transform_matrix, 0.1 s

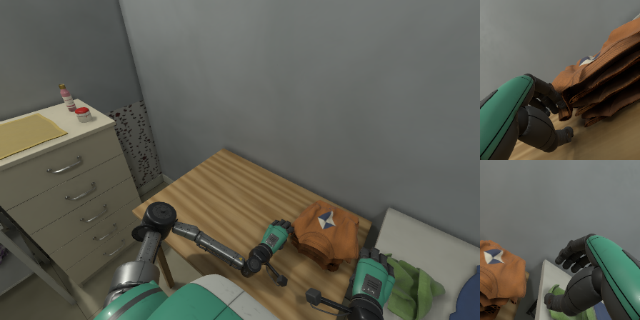R 558 -111 222, 67 9 -74, 74 7 67, 48, tips 15 15 125, 21 78 125, 4 78 125, -12 79 122, -27 81 109. L 640 125 33, 75 -3 -67, -67 0 -75, 29, tips 15 -25 124, 21 -69 125, 4 -69 125, -12 -70 121, -28 -72 109. Base. Camera 117 -37 812, 61 48 -63, 63 -77 3
right matrix: -0.106 0.739 0.665 0.558 0.994 0.065 0.086 -0.111 0.020 0.670 -0.742 0.222; gripper: 0.048; thumb: 0.015 0.015 0.125; index: 0.021 0.078 0.125; middle: 0.004 0.078 0.125; ring: -0.012 0.079 0.122; little: -0.027 0.081 0.109
left matrix: -0.023 -0.667 0.745 0.640 -1.000 0.005 -0.027 0.125 0.015 -0.745 -0.666 0.033; gripper: 0.029; thumb: 0.015 -0.025 0.124; index: 0.021 -0.069 0.125; middle: 0.004 -0.069 0.125; ring: -0.012 -0.070 0.121; little: -0.028 -0.072 0.109
base: 0.000 0.000 0.000

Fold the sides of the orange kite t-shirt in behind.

right matrix: -0.106 0.739 0.665 0.557 0.994 0.065 0.086 -0.110 0.020 0.671 -0.742 0.223; index: 0.021 0.079 0.125; middle: 0.004 0.079 0.125; little: -0.028 0.080 0.109
left matrix: -0.023 -0.661 0.750 0.646 -1.000 0.002 -0.029 0.125 0.017 -0.751 -0.660 0.032; thumb: 0.015 -0.025 0.125
base: 0.000 0.000 0.001
